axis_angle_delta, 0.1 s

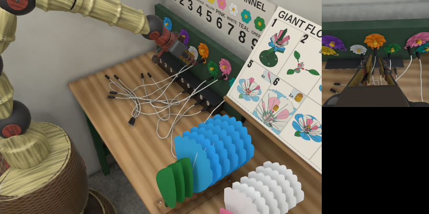R 736 -14 198, 64 5 -77, 8 -100 0, 24. Camera 179 -831 919, 32 63 -71, 88 -48 -4

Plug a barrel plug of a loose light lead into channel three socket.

position: -6.4 0.2 0.4; rotation: -0.07 0.49 0.87 2.9
